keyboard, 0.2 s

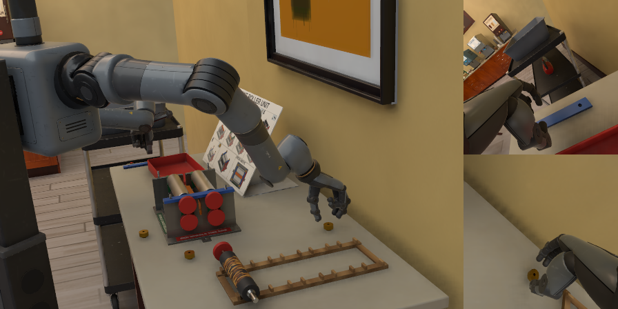R 204 626 1386, 0 100 -1, 93 0 37, 38, tips 17 20 123, 26 74 125, 6 74 125, -13 40 67. L -364 624 2040, 1 100 0, 44 -1 -90, 19, tips 17 -22 107, 26 -71 109, 6 -44 75, -13 -40 67. Base. Camera 666, -2 31 95, 100 8 0

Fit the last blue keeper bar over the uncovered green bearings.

R> f3 x1 L> w1
